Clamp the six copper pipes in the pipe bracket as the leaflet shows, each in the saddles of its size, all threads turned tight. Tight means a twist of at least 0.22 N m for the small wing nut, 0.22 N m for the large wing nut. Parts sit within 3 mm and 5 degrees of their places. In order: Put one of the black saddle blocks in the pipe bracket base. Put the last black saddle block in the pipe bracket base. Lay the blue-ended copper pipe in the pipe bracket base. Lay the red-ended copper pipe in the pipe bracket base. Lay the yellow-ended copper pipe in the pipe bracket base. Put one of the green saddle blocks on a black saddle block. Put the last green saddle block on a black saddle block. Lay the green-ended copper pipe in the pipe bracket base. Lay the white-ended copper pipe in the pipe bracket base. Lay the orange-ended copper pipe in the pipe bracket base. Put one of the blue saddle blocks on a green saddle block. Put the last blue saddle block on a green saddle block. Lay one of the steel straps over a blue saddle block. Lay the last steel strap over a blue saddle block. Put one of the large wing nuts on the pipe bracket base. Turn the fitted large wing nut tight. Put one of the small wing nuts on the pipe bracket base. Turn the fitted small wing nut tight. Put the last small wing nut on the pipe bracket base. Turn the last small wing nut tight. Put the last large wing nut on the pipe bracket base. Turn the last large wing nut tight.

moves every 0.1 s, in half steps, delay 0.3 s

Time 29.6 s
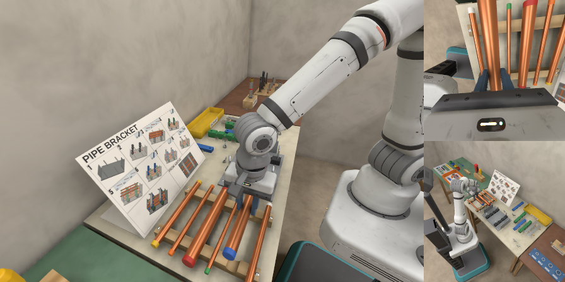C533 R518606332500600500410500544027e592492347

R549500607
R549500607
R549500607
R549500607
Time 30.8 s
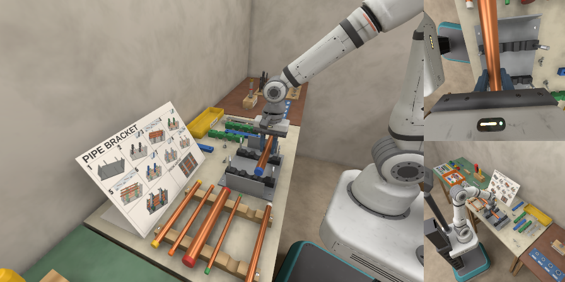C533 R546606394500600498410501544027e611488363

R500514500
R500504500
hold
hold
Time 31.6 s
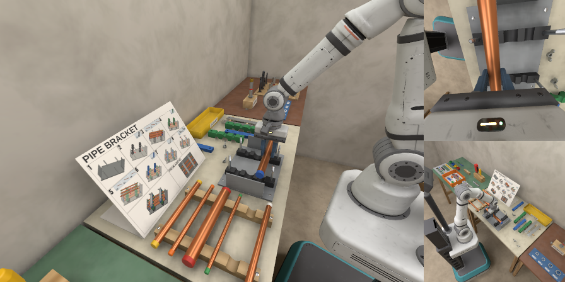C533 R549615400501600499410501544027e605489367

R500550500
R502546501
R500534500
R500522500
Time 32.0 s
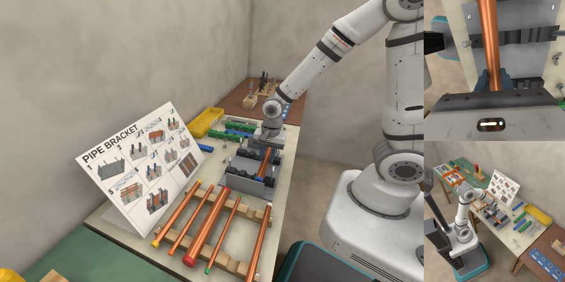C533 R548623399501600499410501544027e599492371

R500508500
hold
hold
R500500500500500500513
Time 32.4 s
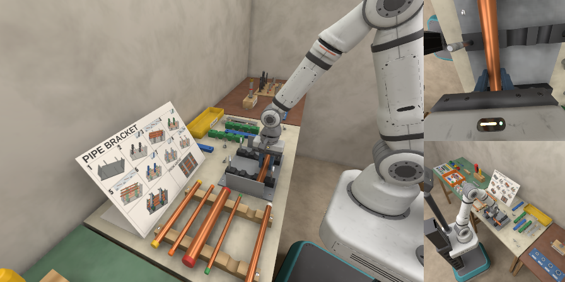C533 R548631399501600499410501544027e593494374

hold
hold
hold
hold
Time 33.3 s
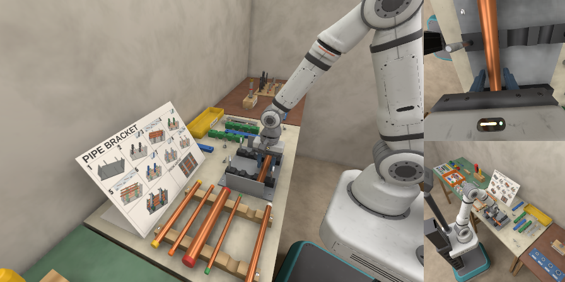C533 R549631399501600499410501544040e593494374

R452426452
R435444437500500500505
R421470424
R416488420
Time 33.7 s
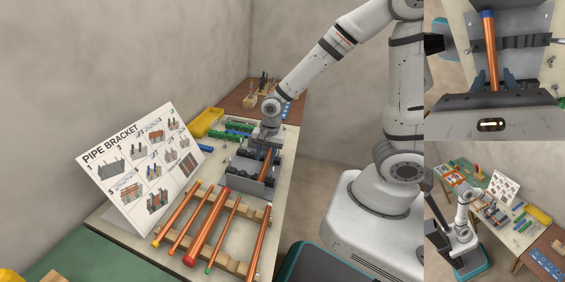C533 R545617396500600500410500544040e601491368

R417500418
R416502420499500502503
R414500419
R415500418
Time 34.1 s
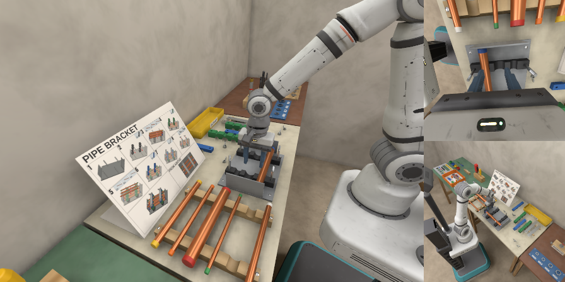C533 R530612381501600500410501544045e598491363

R415502418
R416504420
R424514428
R433526436499500502503
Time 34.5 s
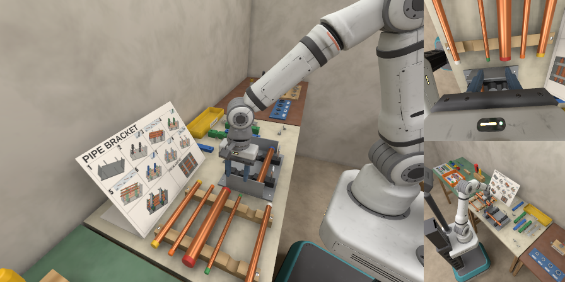C533 R513612365500600500410500544048e587494359

R454532455
R471528471
R487516488
hold
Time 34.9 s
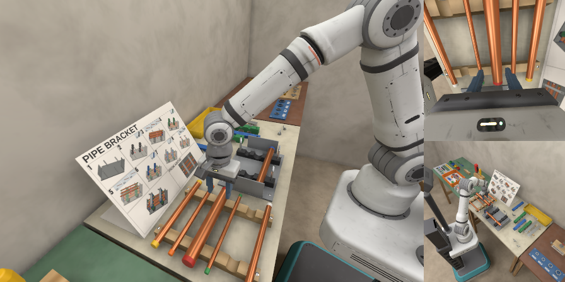C533 R498615351500600501410500544048e575501353

hold
hold
hold
hold
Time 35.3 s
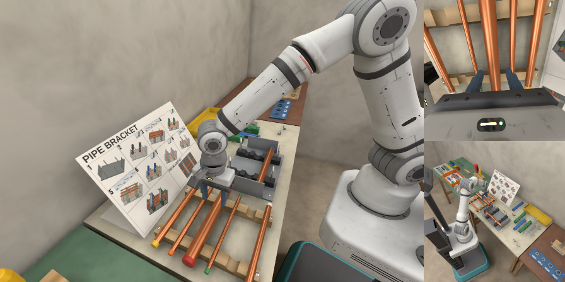C533 R496618348500600500410500544051e571504352

R493510484
R487520469
R481532456
R481538456
R487544469
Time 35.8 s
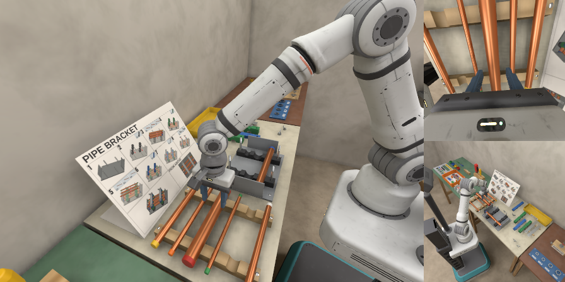C533 R495619347500600500410500544051e570504352

R495546487
R500538500
R501526503
R500514500
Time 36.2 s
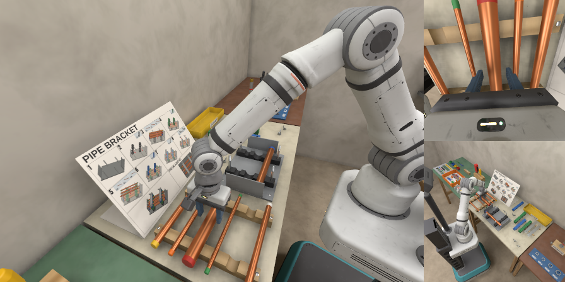C533 R492627339500600500410500544051e564508348

hold
hold
R500498500500500500460
R500498500500500500460
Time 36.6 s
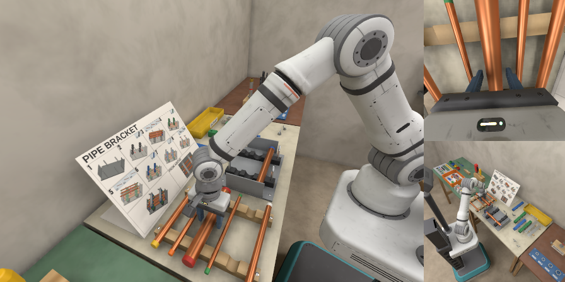C533 R492632340500600500410500544051e561511347

R500498500500500500460
R500500500500500500460
R500500500500500500462
R500500500
hold
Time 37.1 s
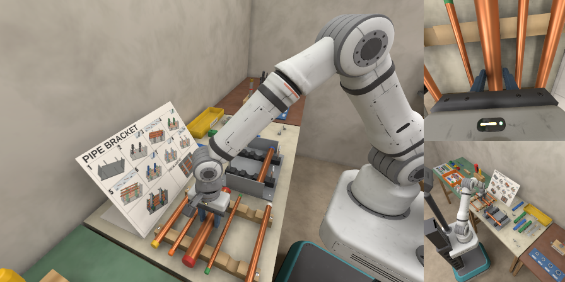C533 R492632340500600500410500544035e561511347

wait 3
R500480500
R500458500
R500424500
R505406504
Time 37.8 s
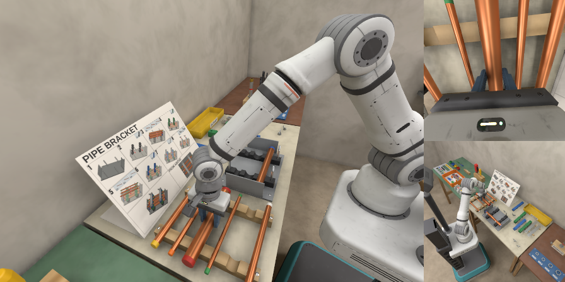C533 R492632340500600500410500544034e561511347

R519412527
R538434555
R554464578
R563484589
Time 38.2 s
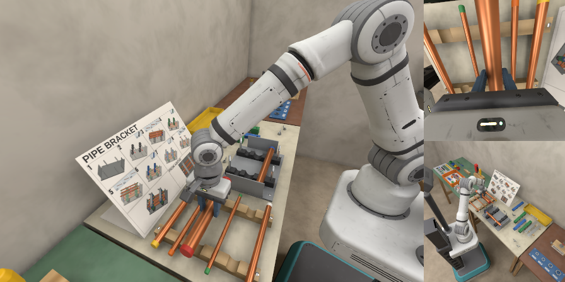C533 R492617340500600500410499544034e567506348

R568498593
R567500595
R569500595501500498500
R567498595
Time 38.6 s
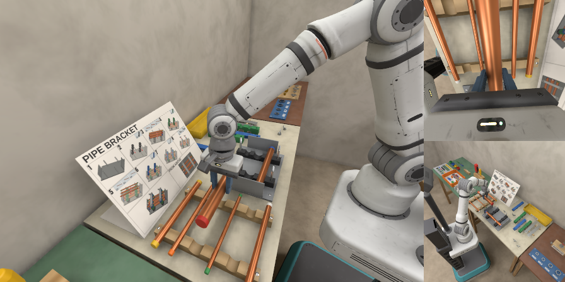C533 R503611355499600500410500544034e578499354

R567498595
R566498596
R566500596
R567500595
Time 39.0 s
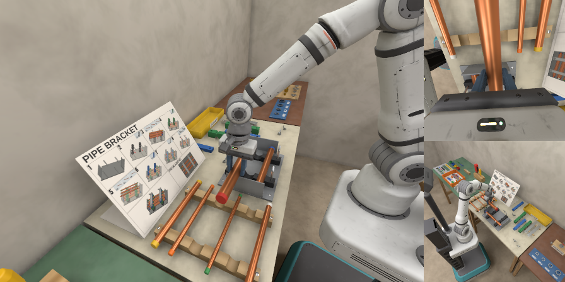C533 R517611374500600500410500544034e588494361

R563500589
R558500580
R540508560
R527516539
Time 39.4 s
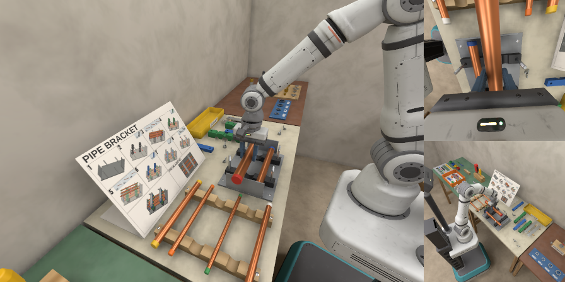C533 R528611391500600499410500544034e595492366

R511514520
R505508509
hold
hold
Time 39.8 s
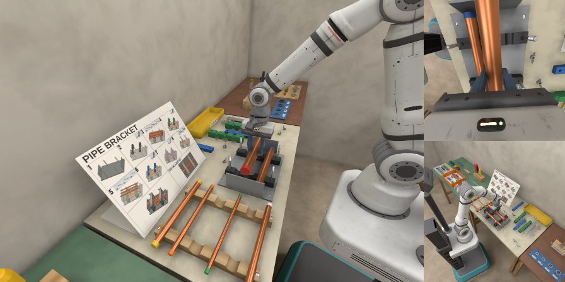C533 R538613404500600500410500544034e598492370

R500498500
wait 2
R500514500
R500534500
R500550500
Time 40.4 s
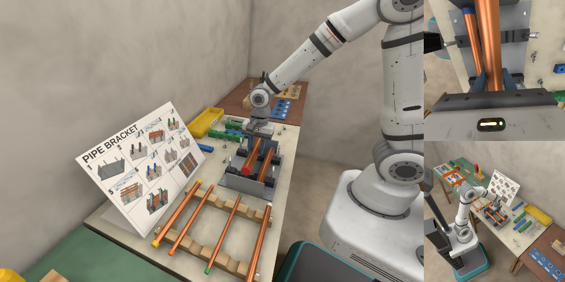C533 R538614404500600500410500544034e598492371

R500554500
R500552500
R500546500
R500534500
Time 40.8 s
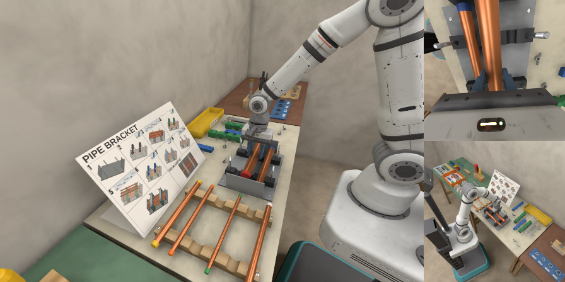C533 R538621405500600500410500544034e594494373

R503522499
R503510499
hold
hold
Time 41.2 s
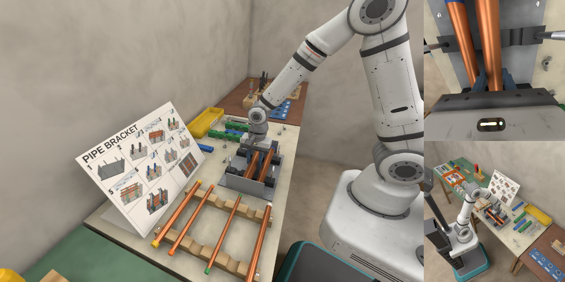C533 R538630405500600500410500544034e588497377

R500500500500500500510
hold
hold
hold
hold
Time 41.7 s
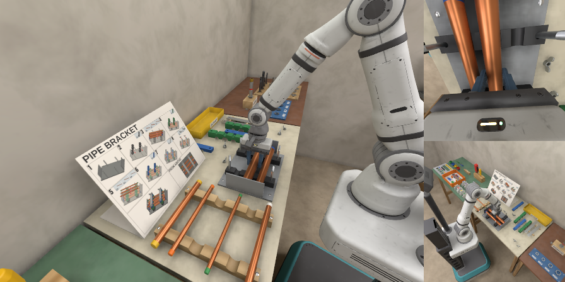C533 R538631404500600500410500544037e587497377

hold
R500480500
R500454500
R500422500
R496406494
R470414479
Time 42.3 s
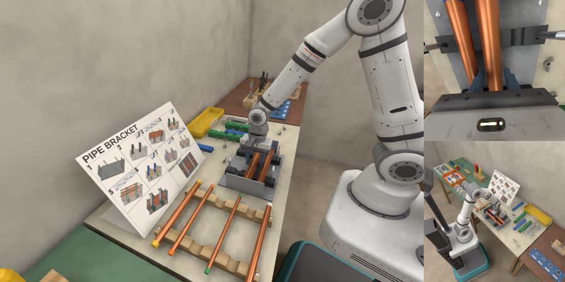C533 R538630404500600500410500544044e587497377

R441436461500500500497
R415468444
R403488436
R400500433
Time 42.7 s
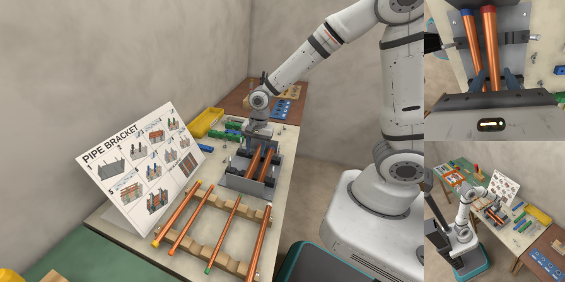C533 R536614403500600500410500544044e597492371

R399502435
R400500433
R400500433
R400500433499500502497
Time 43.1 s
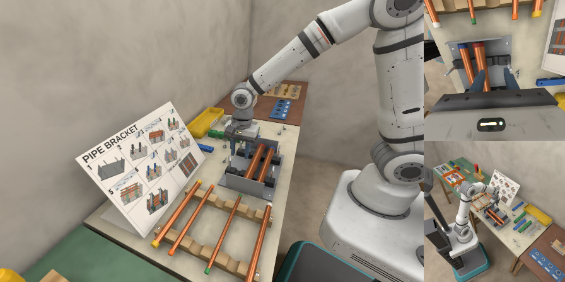C533 R518610391500600500410500544041e589495367

R400502433
R402504434
R403512436
R413530443
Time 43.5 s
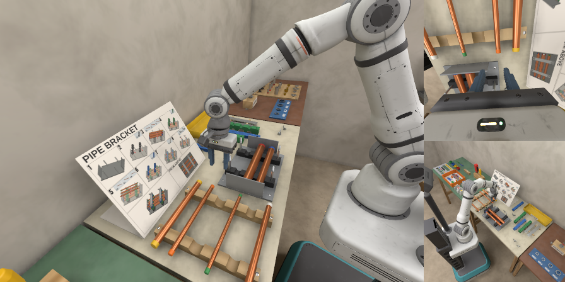C533 R498610378500600500410500544041e576501364

R427544451
R449544466
R469534481
R488518493
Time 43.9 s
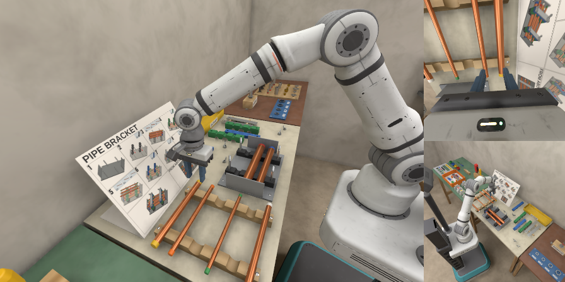C533 R481611367500600500410500544038e562511359

hold
R500500500
hold
hold
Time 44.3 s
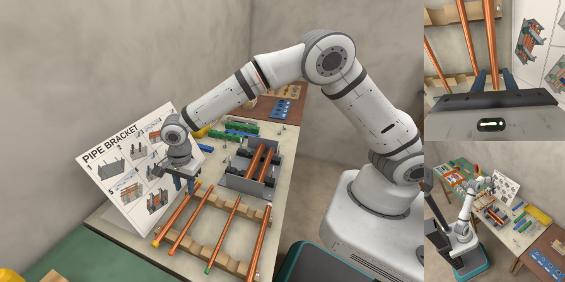C533 R471620360500600500410500544038e554518357

R495508487
R488518471
R481528457
R480534455
R486538466
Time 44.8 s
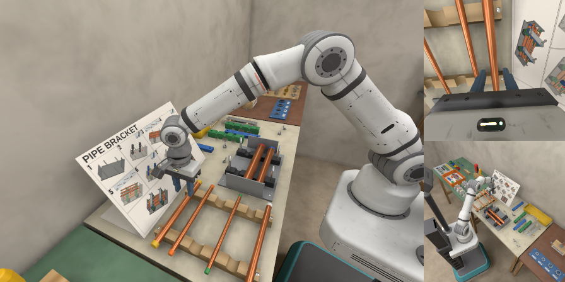C533 R471620360500600500410500544038e554518357

R493542484
R497534497
R498524499
hold
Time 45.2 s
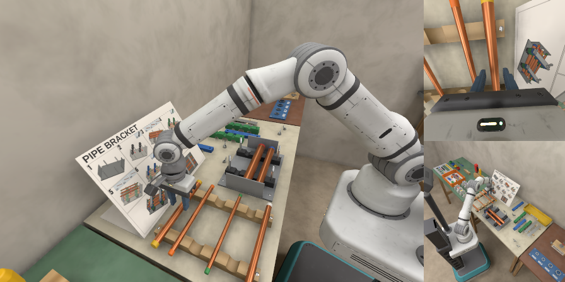C533 R467628351500600500410500544038e550523353

hold
hold
R502500501500500500462
hold
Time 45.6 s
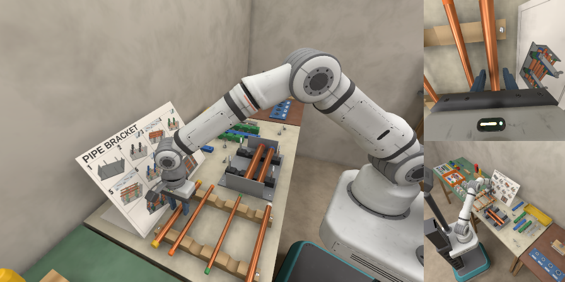C533 R467632351500600500410500544038e548525353

hold
hold
hold
hold
hold
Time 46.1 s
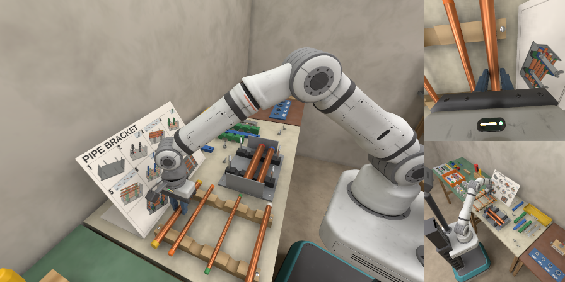C533 R467632351500600500410500544022e548525353

hold
R500478500
R500454500
R500420500
R504400502
R511392509
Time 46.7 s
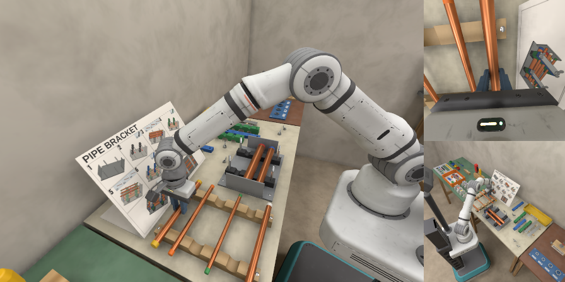C533 R467631351500600500410500544021e548525353

R525402523
R549438548
R571474570
R585496582
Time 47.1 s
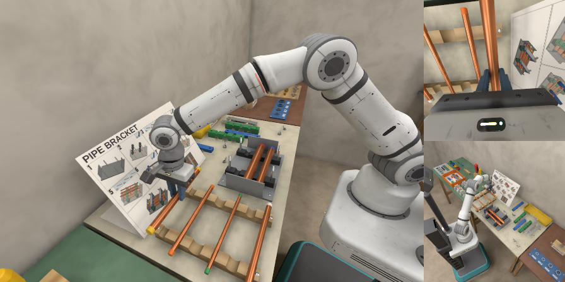C533 R468613352500600500410499544021e554518353

R587498583
R587500583
R587500583
R586498585
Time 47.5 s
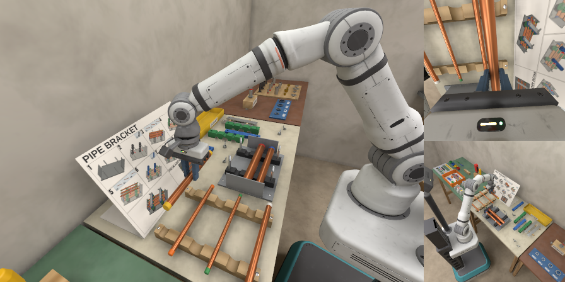C533 R480606364499600500410499544021e565508359

R587498583
R585498582501500498500
R585500582
R585498582
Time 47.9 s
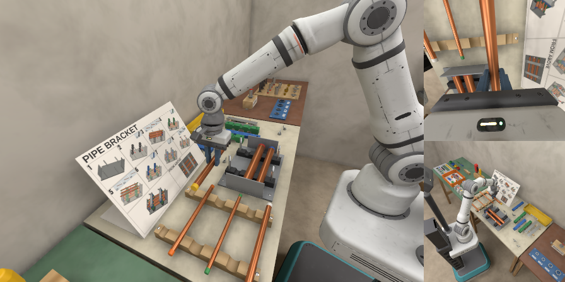C533 R497606381499600500410499544021e577500365

R585502582
R576516574
R562536560
R537544537
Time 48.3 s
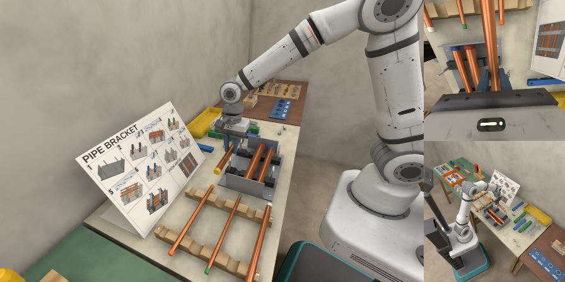C533 R515606397500600500410500544021e588495370

R515542515
R503528503
R500516500
hold
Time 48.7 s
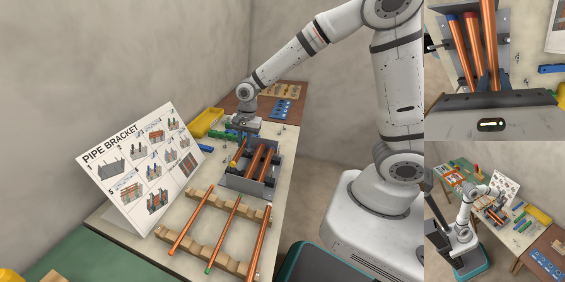C533 R527611409500600500410500544021e592495374

hold
hold
R499514497
R499530497498500499500
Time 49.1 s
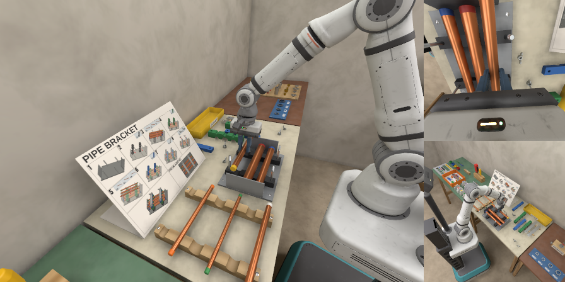C533 R528616410500600500410500544021e590496375

R499546497
R500550500
R500550500
R500544500
R500532500
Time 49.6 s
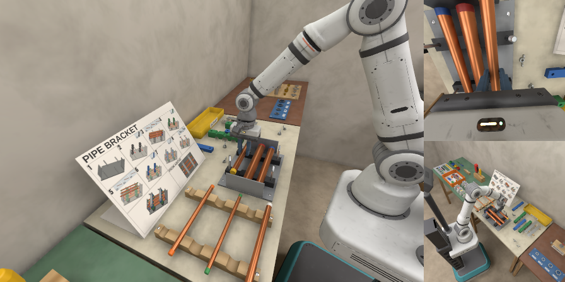C533 R527621409500600499410501544021e586498377

R502520501
hold
R500502500
hold
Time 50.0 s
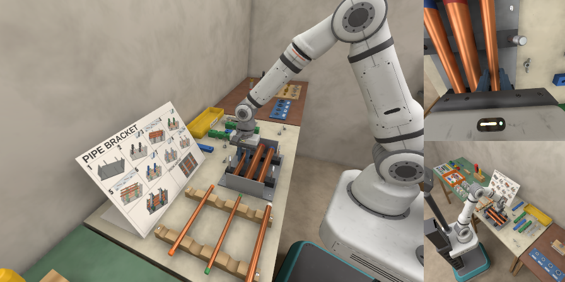C533 R527630409500600499410501544021e581501380

hold
R500500500500500500513
hold
hold
hold
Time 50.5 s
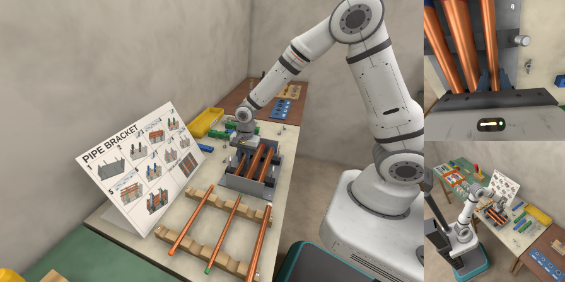C533 R527631409500600499410501544021e581501380

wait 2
R500480500
R500456500
R500422500
R501404507500506500503
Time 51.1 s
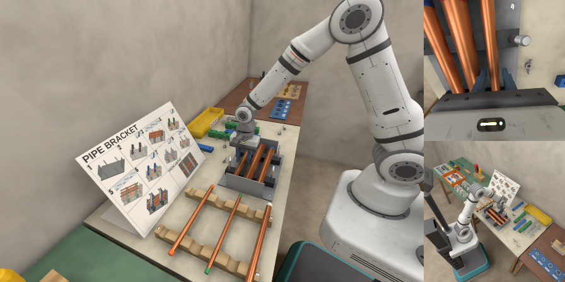C533 R527631409500600499410501544034e580502380

R496398531500526500500
R492410557500548500505
R486442581500564500500
R485472595500572500503
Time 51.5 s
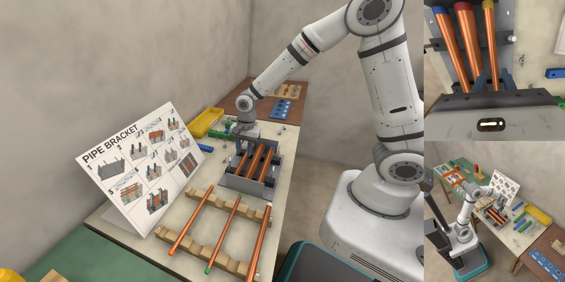C533 R527621410500600499410501544034e588497376

R484494602500576500500
R485502604500578500503
R484512602500576500500
R485524600500576500500
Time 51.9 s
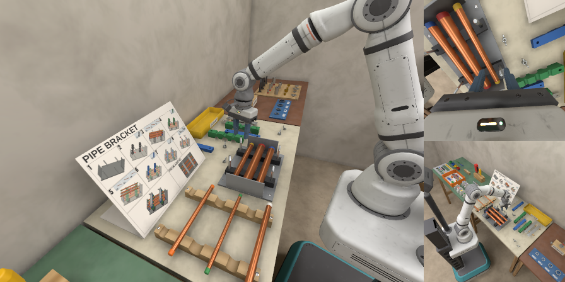C533 R525605424500600499435500576042e590497380

R485546595503576499500
R487564590503574499500
R487576579502566501500
R490576567501558503500
